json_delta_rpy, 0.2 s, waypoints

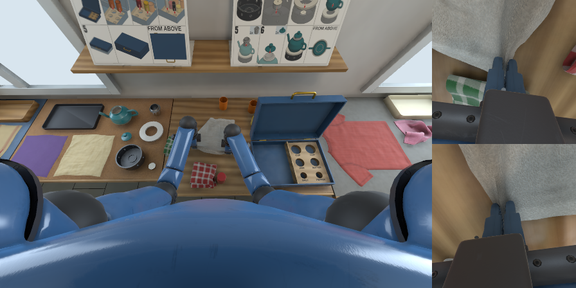R 471 -73 16, 1 0 -100, 99 -12 1, 7. L 495 126 38, 0 0 -100, -100 0 0, 6. Base. Head 0 63. Camera 93 0 851, 45 0 -89, 0 -100 0

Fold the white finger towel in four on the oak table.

{"right": {"position": {"x": 5.2, "y": -2.3, "z": 13.0}, "rotation": {"roll": -0.3, "pitch": 0.7, "yaw": 0.1}, "grip": 0.08}, "left": {"position": {"x": -2.7, "y": 1.0, "z": 6.9}, "rotation": {"roll": 0.5, "pitch": -1.8, "yaw": 0.0}, "grip": 0.08}, "base": {"forward": 0.1, "left": -0.3, "turn_left": 0.0}}
